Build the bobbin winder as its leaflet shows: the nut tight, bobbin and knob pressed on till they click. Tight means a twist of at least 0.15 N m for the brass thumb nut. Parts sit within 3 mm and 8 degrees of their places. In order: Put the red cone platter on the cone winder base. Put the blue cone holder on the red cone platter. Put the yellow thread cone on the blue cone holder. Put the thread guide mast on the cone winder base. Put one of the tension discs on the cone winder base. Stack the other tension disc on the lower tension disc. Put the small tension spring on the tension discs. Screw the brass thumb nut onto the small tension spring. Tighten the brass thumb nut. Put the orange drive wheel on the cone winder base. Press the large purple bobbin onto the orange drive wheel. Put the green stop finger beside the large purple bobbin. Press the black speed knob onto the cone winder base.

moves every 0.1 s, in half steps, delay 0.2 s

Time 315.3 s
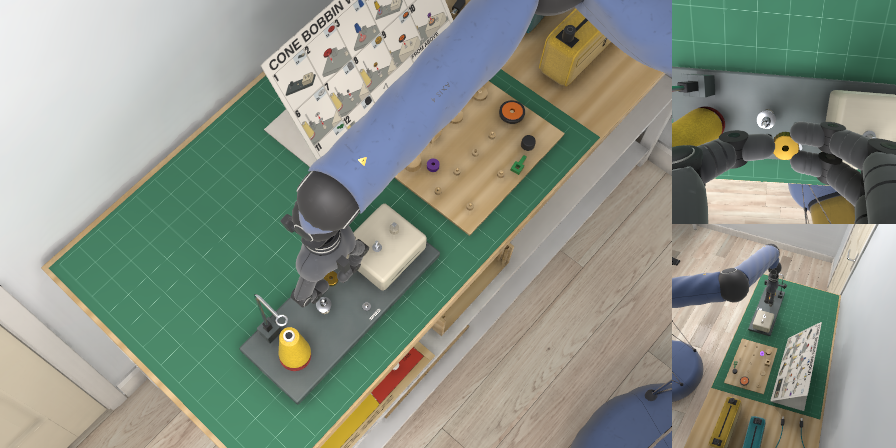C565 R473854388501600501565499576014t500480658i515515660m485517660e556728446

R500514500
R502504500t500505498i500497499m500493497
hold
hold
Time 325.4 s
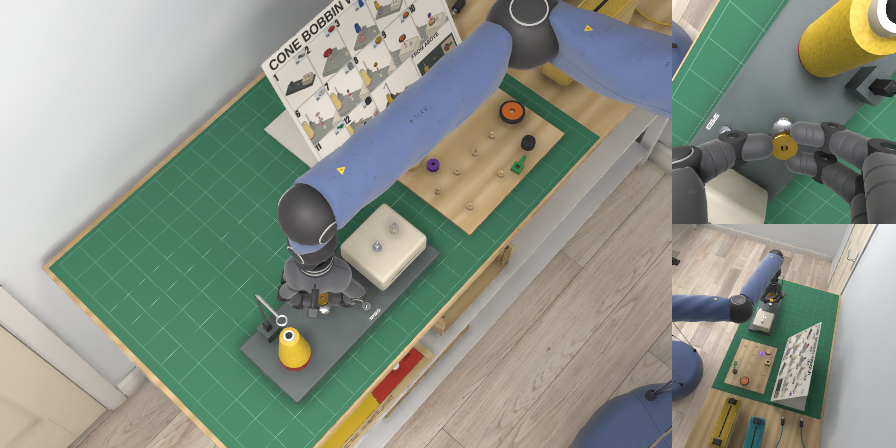C565 R470865385500600500402500518012t500479659i515515660m485513660e553761450

R497494495500464500500t500498500i500502500m500502500e495472487
R499496494500426500500t500498500i500504500m500503500
R501496496502406500500t500498499m500503500
R501496496502400500500e498472490
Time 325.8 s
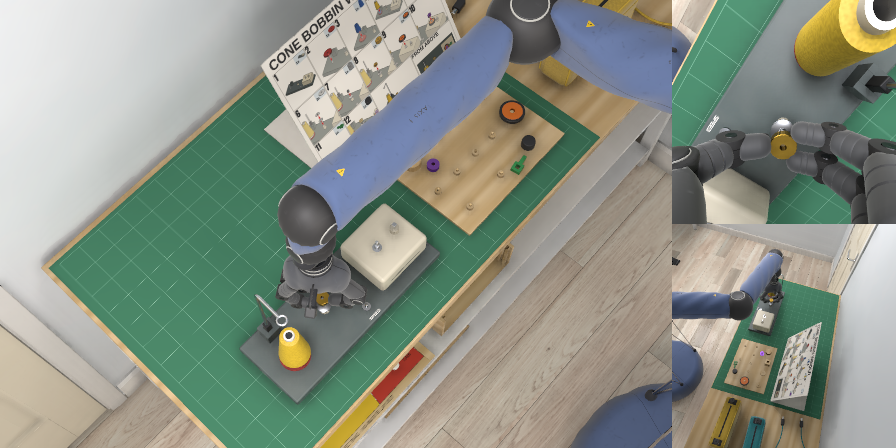C565 R470865385500600500401500512016t500476659i515516660m485514660e553756449

R501498498500400500500m500502500
R501496498500402500500m500501500
R501498498502402500500t500501500e497470486
R501496498502400500500t500503500i500501500m500503500
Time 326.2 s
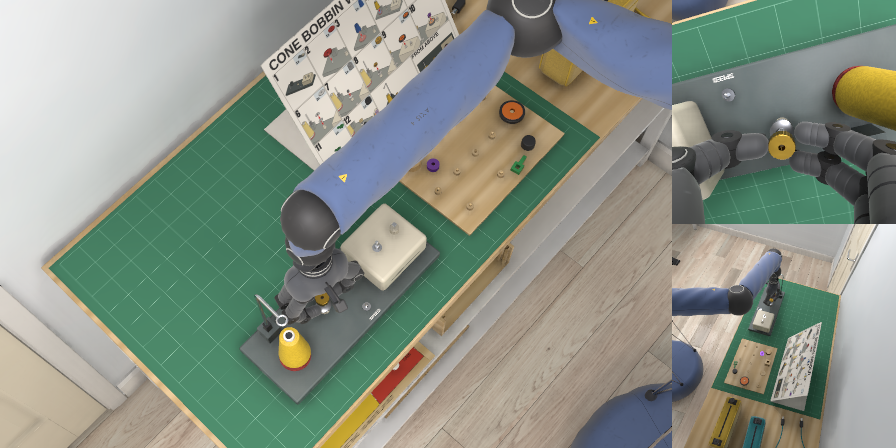C565 R469865385500600500418500443021t500474659i515519660m485517660e553750448

R501496498500398500500
R501498498500398500500t500503500e498468484
R500498500502396500500t500503500
R500496498502398500500
